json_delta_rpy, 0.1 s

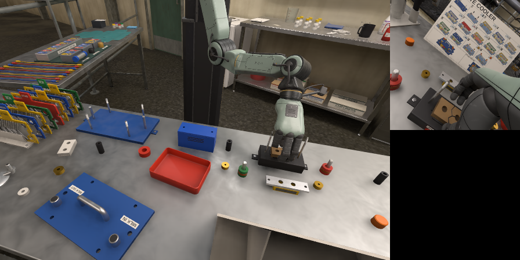R 544 389 64, 0 0 -100, 100 -4 0, 50, tips 20 22 149, 31 91 150, 8 91 150, -13 48 80. Camera 1079 192 518, -77 -16 -62, -21 98 2

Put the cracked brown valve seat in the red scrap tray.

{"arm": {"position": {"x": 0.1, "y": 0.1, "z": -1.9}, "grip": 0.37, "index": {"index_x": 0.0, "index_y": -1.6, "index_z": 0.0}, "middle": {"middle_x": 0.0, "middle_y": -1.6, "middle_z": 0.0}}}
